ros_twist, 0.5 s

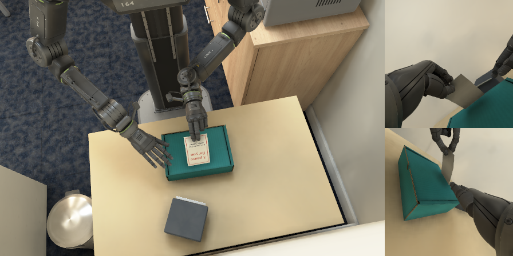R 399 -86 80, 17 15 -97, 73 64 23, 25, tips 47 87 63, 23 120 82, 4 129 86, -14 121 82, -33 101 74. L 411 60 165, 79 1 -61, -61 2 -79, 0, tips 13 -35 103, 20 -44 105, 5 -43 104, -9 -36 47, -19 -36 42. Base. Camera 753 21 1051, -39 4 -92, 17 98 -3

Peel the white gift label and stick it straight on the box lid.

right_twist: {linear: {x: 0.000, y: 0.036, z: -0.011}, angular: {x: 0.00, y: 0.00, z: 0.00}}
right_gripper: {position: 0.025}
right_thumb: {thumb_x: 0.000, thumb_y: 0.000, thumb_z: 0.000}
right_index: {index_x: 0.000, index_y: 0.000, index_z: 0.000}
right_middle: {middle_x: 0.000, middle_y: 0.000, middle_z: 0.000}
right_ring: {ring_x: 0.000, ring_y: 0.000, ring_z: 0.000}
right_little: {little_x: 0.000, little_y: 0.000, little_z: 0.000}
left_twist: {linear: {x: -0.033, y: 0.000, z: -0.061}, angular: {x: 0.02, y: 0.00, z: 0.01}}
left_gripper: {position: 0.000}
left_thumb: {thumb_x: 0.000, thumb_y: 0.000, thumb_z: 0.000}
left_index: {index_x: 0.000, index_y: 0.000, index_z: 0.000}
left_middle: {middle_x: 0.000, middle_y: 0.000, middle_z: 0.000}
left_ring: {ring_x: 0.000, ring_y: 0.000, ring_z: 0.000}
left_little: {little_x: 0.000, little_y: 0.000, little_z: 0.000}
cmd_vel: {linear: {x: 0.000, y: 0.000}, angular: {z: 0.000}}
